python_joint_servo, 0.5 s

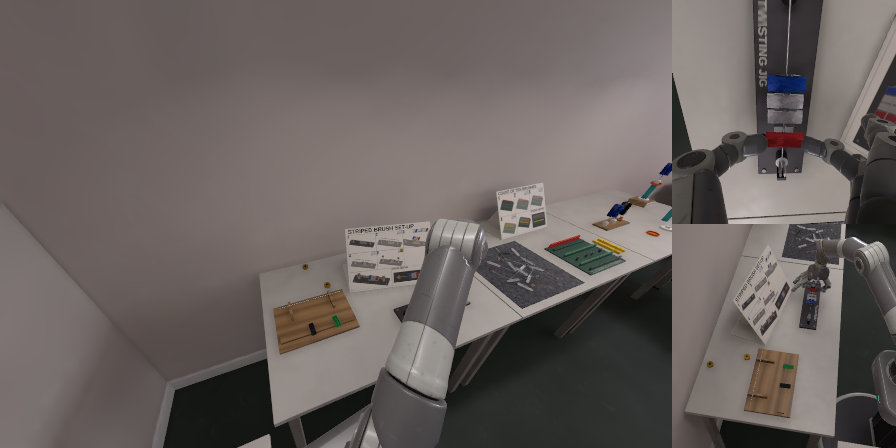R joints 56 53 -13 76 2 60 -83, 375 -599 68, 7 -1 -100, 99 -13 8, 40, tips 0 -32 158, 30 106 170, 0 31 161, -30 106 171. Torso joints 760. Camera 19 115 850, 75 -38 -55, -45 -89 0
arm.servo_j([0.973, 0.919, -0.224, 1.322, 0.029, 1.040, -1.448])
arm.gripper.move(0.040)
arm.move_thumb(0.000, -0.032, 0.158)
arm.move_index(0.030, 0.106, 0.170)
arm.move_middle(0.000, 0.031, 0.161)
arm.move_ring(-0.030, 0.106, 0.171)
torso.move(0.760)

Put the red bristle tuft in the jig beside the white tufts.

arm.servo_j([0.975, 0.921, -0.221, 1.325, 0.031, 1.030, -1.454])
arm.gripper.move(0.025)
arm.move_thumb(0.000, -0.028, 0.157)
arm.move_index(0.030, 0.106, 0.171)
arm.move_middle(0.000, 0.027, 0.159)
arm.move_ring(-0.030, 0.105, 0.171)
